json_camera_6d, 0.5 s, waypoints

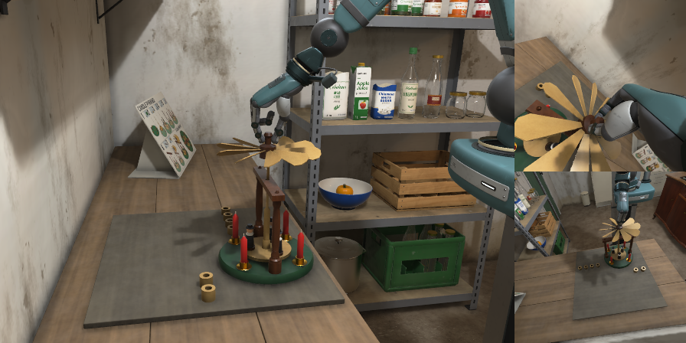R 24 -74 981, -3 89 45, -100 -1 -4, 3, tips 16 34 125, 15 61 126, 7 44 70. Camera 521, 2 -96 -29
{"arm": {"position": [0.024, -0.074, 0.981], "rotation": [0.034, 0.451, -0.892, -0.999, -0.008, -0.042], "gripper": 0.003, "thumb": [0.016, 0.034, 0.125], "index": [0.015, 0.061, 0.126], "middle": [0.007, 0.044, 0.070]}}

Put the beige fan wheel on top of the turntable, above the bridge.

{"arm": {"position": [0.026, -0.057, 0.985], "rotation": [0.034, 0.455, -0.890, -0.999, -0.018, -0.048], "gripper": 0.000, "thumb": [0.015, 0.038, 0.123], "index": [0.016, 0.057, 0.125], "middle": [0.007, 0.044, 0.069]}}
